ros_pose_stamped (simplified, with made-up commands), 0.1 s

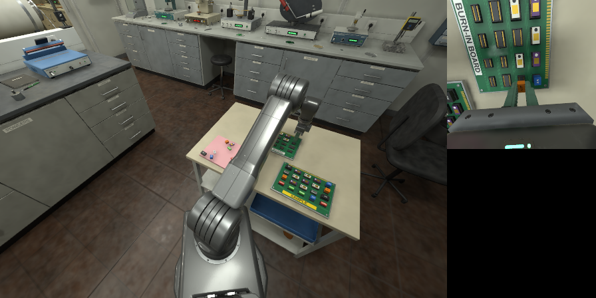R 550 -501 65, 0 0 -100, 79 -61 0, 15. Base. Camera -90 -10 737, 66 -6 -75, -9 -100 0
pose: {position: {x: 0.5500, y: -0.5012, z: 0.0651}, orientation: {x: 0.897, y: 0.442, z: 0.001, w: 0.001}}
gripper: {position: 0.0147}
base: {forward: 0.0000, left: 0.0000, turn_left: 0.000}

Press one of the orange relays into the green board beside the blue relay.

pose: {position: {x: 0.5499, y: -0.5009, z: 0.0560}, orientation: {x: 0.897, y: 0.443, z: 0.000, w: 0.000}}
gripper: {position: 0.0000}
base: {forward: -0.0001, left: -0.0001, turn_left: 0.000}
